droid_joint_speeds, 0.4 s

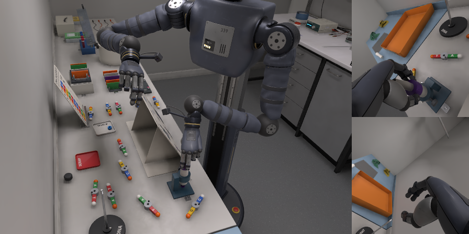R joints 57 48 -61 123 39 -40 23, 537 -46 428, 49 30 -82, 46 70 54, 31, tips 15 23 124, 24 70 126, 6 70 125, -10 40 66, -21 39 59. L joints 7 11 -48 113 -24 -103 76, 406 86 148, 0 0 -100, -83 -56 0, 33, tips 16 -23 124, 24 -70 125, 6 -71 125, -11 -43 56, -22 -41 51. Torso joints 902. Base. Camera 1081 495 902, -68 -47 -57, -60 80 6

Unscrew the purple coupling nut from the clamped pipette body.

[0.00, 0.01, 0.00, 0.00, 0.01, 0.01, 0.00, 0.67, 0.000, 0.000, 0.000, 0.000, 0.000, 0.000, 0.000, 0.000, 0.000, 0.000, 0.000, 0.000, 0.000, 0.000, 0.000, 0.24, 0.87, -0.17, 0.29, 1.19, 1.21, -1.24, 0.56, -0.002, 0.015, 0.000, 0.000, -0.007, 0.000, 0.002, -0.007, 0.000, 0.001, 0.005, 0.015, 0.001, 0.002, 0.010, -0.002, 0.000, 0.000, 0.000]
